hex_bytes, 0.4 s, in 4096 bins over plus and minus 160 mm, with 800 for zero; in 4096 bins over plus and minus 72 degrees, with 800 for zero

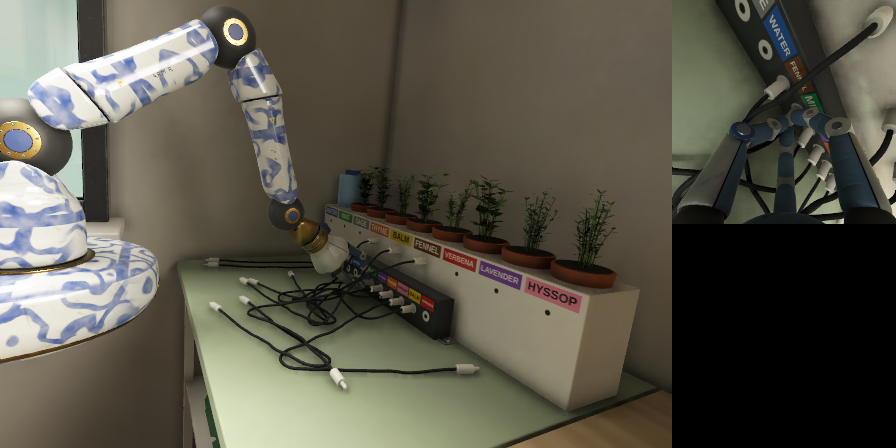R 74 279 859, 66 64 39, 71 -36 -61, 4, tips 0 -2 145, 15 9 147, -7 8 145. Base. Camera 321, 1 17 99, 100 -8 0

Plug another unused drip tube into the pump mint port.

7A97BA78F800800800F0180069C8C080080080076E81087180B7FE7FE
